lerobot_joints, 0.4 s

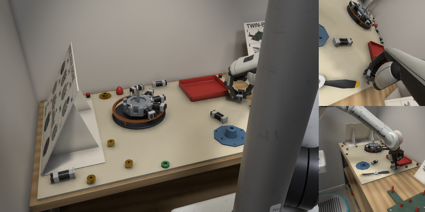R joints 37 40 84 31 62 -137, 668 -291 44, 16 -13 -98, 64 77 0, 18, tips 21 47 176, 34 86 179, 9 86 177, -14 57 87, -30 57 78. Torso joints 508. Base. Camera -245 325 628, 82 -24 -52, -29 -96 -2
{"j1.pos": 36.9, "j2.pos": 40.3, "j3.pos": 83.9, "j4.pos": 31.3, "j5.pos": 62.2, "j6.pos": -136.9, "grip.pos": 13, "thumb_x.pos": 21.0, "thumb_y.pos": 47.0, "thumb_z.pos": 175.9, "index_x.pos": 34.0, "index_y.pos": 86.5, "index_z.pos": 178.6, "middle_x.pos": 9.0, "middle_y.pos": 85.6, "middle_z.pos": 177.0, "ring_x.pos": -14.1, "ring_y.pos": 57.4, "ring_z.pos": 86.8, "little_x.pos": -29.7, "little_y.pos": 57.2, "little_z.pos": 78.2, "t1.pos": 507.9, "forward.pos": 0.0, "left.pos": 0.0, "turn_left.pos": 0.0}

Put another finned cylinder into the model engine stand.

{"j1.pos": 36.9, "j2.pos": 39.4, "j3.pos": 83.7, "j4.pos": 30.5, "j5.pos": 63.0, "j6.pos": -136.2, "grip.pos": 2, "thumb_x.pos": 23.1, "thumb_y.pos": 66.0, "thumb_z.pos": 169.9, "index_x.pos": 32.1, "index_y.pos": 73.4, "index_z.pos": 174.6, "middle_x.pos": 8.4, "middle_y.pos": 78.1, "middle_z.pos": 174.0, "ring_x.pos": -14.0, "ring_y.pos": 59.1, "ring_z.pos": 80.4, "little_x.pos": -30.4, "little_y.pos": 59.0, "little_z.pos": 73.3, "t1.pos": 507.9, "forward.pos": 0.0, "left.pos": 0.0, "turn_left.pos": 0.0}
